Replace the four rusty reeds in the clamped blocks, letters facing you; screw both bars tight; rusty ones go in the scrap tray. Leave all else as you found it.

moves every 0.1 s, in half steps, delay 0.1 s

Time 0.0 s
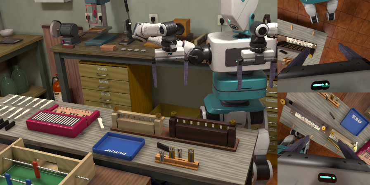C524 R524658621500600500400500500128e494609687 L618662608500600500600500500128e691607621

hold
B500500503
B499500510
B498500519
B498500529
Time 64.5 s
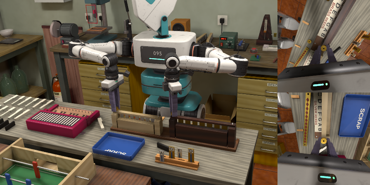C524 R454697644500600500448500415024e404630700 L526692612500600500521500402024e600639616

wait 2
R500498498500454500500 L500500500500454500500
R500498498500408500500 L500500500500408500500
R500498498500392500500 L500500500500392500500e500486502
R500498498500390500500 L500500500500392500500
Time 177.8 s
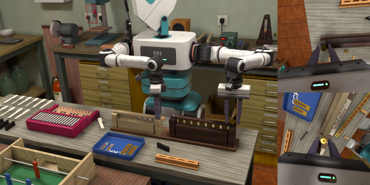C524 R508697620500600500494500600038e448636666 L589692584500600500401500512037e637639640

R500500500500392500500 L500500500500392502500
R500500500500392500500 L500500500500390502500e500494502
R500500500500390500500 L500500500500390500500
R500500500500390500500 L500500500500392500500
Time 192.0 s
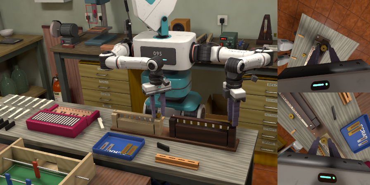C524 R508697620500600500416500446038e449638666 L588693584500600500538500407024e637639640

R500500500500480500500 L500500500500478500500
hold
R502500500500500500500
hold
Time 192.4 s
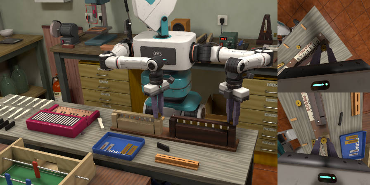C524 R508697620500600500427500432025e449638666 L588693584500600500554500416023e637639640

hold
R500500500500544500500 L500500500500546500500
R500500500500590500500 L500500500500592500500
R502500500500606500500 L500500500500606498500e500494502
R502500500500606500500 L500500500500606498500
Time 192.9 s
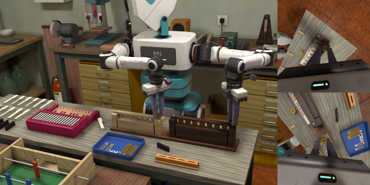C524 R508697620500600500405500469025e449638666 L588693584500600500513500401023e637639640

R500500500500604500500 L500500500500606498500
R500500500500604500500 L500500500500606498500
R500500500500606500500 L500500500500606498500
R500500500500606500500 L500500500500606498500
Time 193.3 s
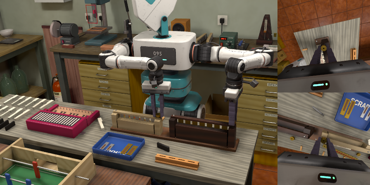C524 R508697620500600500412500547025e449637666 L588693584500600500437500422023e637639640

R500500500500606500500 L500500500500606498500
R500500500500606502500 L500500500500608498500
R500500500500606502500 L500500500500608498500e500494502
R500500500500606500500 L500500500500606498500
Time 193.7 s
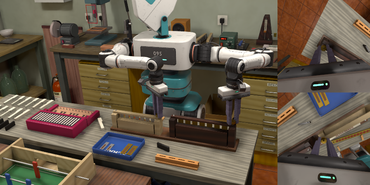C524 R508697620500600500473500596025e449636666 L589693584500600500400500493023e637639640

R500500500500606500500 L500500500500606498500
R500500500500606500500 L500500500500606498500
R500500500500606500500 L500500500500606498500
R500500500500606500500 L500500500500606498500
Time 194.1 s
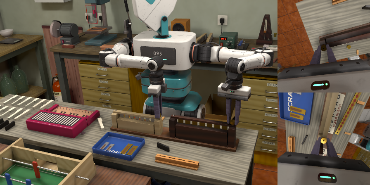C524 R508697620500600500551500586024e449634666 L589693584500600500426500567023e637640640

R500500500500606500500 L500500500500606498500
R500500500500608500500 L500500500500608498500
R500500502500610500500 L500500500500608498500e500494502
R500500502500612500500 L500500500500608500500
